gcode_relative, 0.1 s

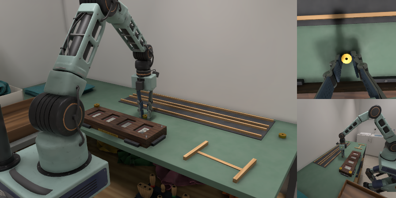R 538 115 24, 1 0 -100, 22 -97 0, 26. Base. Camera -336 -601 512, 73 58 -35, 61 -79 -3

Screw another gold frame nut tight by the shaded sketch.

G91 G1 X0.0 Y0.0 Z8.0 A0.0 B0.0 C0.0 S16.8
